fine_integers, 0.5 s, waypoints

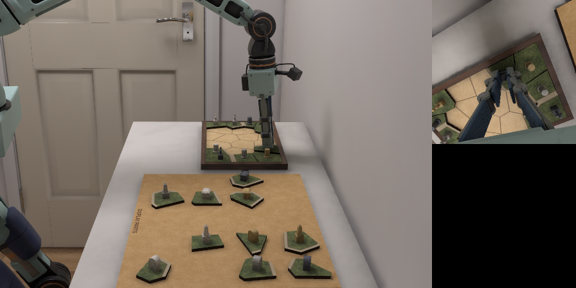R 695 47 47, 10 -4 -99, -37 -93 0, 13. Base. Camera 331 -1270 553, 16 92 -36, 99 -17 1
69463,4669,4676,30579,-5827,1596,1322,0,0,0

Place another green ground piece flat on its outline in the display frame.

69532,4368,4233,30626,-5783,1630,950,-8,-22,0
